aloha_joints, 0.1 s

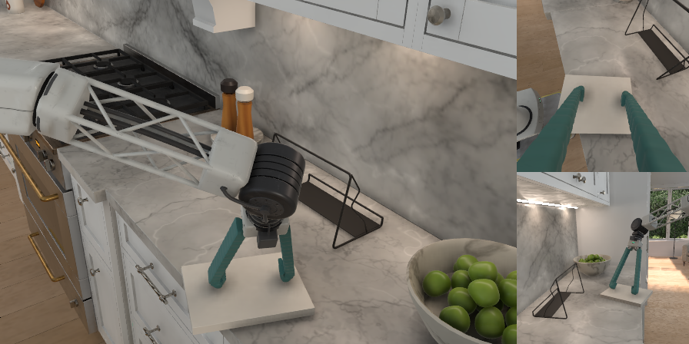R joints 36 4 108 32 77 70, 626 -155 46, 23 47 -85, 90 -44 0, 124. Torso joints 152. Camera 100 -921 797, 51 72 -48, 82 -57 1
[0.636, 0.062, 1.878, 0.559, 1.349, 1.225, 0.65, 0.152]

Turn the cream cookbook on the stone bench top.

[0.638, 0.083, 1.865, 0.546, 1.396, 1.132, 0.66, 0.151]
